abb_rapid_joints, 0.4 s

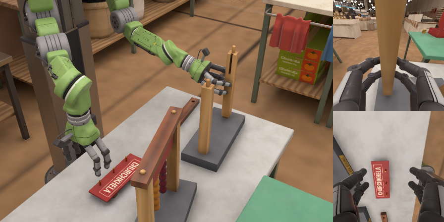R joints 32 -18 78 44 133 130 -79, 434 -420 138, 0 0 -100, -100 0 0, 96, tips 18 -56 146, 18 56 147, -18 56 147, -18 -56 147. L joints -19 -31 52 70 -43 -36 155, 617 120 175, 95 10 -30, 11 -99 0, 23, tips 19 19 146, 18 -20 146, -18 -20 146, -18 19 145. Torso joints 722. Base. Camera 1057 -936 873, -45 67 -59, 83 55 -1
T_ROB_R: MoveAbsJ [32.4,-18.2,77.8,43.9,133.5,129.9,-79.0], vmax, fine, tool0;
T_ROB_R: g_MoveTo 95.9;
T_ROB_R: Set_thumb [18.4,-56.2,146.5];
T_ROB_R: Set_index [18.4,55.8,146.9];
T_ROB_R: Set_middle [-18.4,56.4,146.9];
T_ROB_R: Set_ring [-18.4,-56.3,147.0];
T_ROB_L: MoveAbsJ [-19.1,-31.0,52.3,69.9,-43.1,-35.8,155.2], vmax, fine, tool0;
T_ROB_L: g_MoveTo 23.0;
T_ROB_L: Set_thumb [18.8,18.7,145.6];
T_ROB_L: Set_index [18.4,-20.3,145.9];
T_ROB_L: Set_middle [-18.4,-20.2,146.0];
T_ROB_L: Set_ring [-18.4,18.9,145.5];
Set_torso [721.7];
Set_base [0.0,0.0,0.0];

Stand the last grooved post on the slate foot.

T_ROB_R: g_MoveTo 96.3;
T_ROB_R: Set_thumb [18.4,-56.3,146.5];
T_ROB_R: Set_index [18.4,56.0,146.9];
T_ROB_R: Set_middle [-18.4,56.7,146.9];
T_ROB_R: Set_ring [-18.4,-56.6,146.9];
T_ROB_L: MoveAbsJ [-19.3,-29.9,50.2,69.5,-45.2,-35.1,157.3], vmax, fine, tool0;
T_ROB_L: g_MoveTo 8.5;
T_ROB_L: Set_thumb [18.6,-11.9,129.2];
T_ROB_L: Set_index [18.4,22.9,120.2];
T_ROB_L: Set_middle [-18.4,22.6,119.8];
T_ROB_L: Set_ring [-18.4,-22.2,120.1];
